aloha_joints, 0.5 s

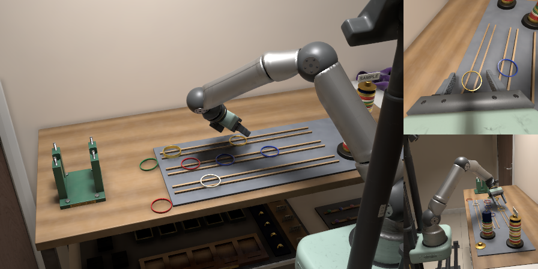R joints -27 36 19 90 -53 83 -48, 532 222 69, 28 -65 -71, -92 -40 0, 72. Torso joints 441. Camera -667 688 856, 81 -23 -53, -29 -96 -2
[-0.472, 0.629, 0.337, 1.573, -0.923, 1.442, -0.838, 0.66, 0.441]

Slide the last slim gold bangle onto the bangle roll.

[-0.479, 0.680, 0.322, 1.602, -0.945, 1.388, -0.780, 0.66, 0.441]
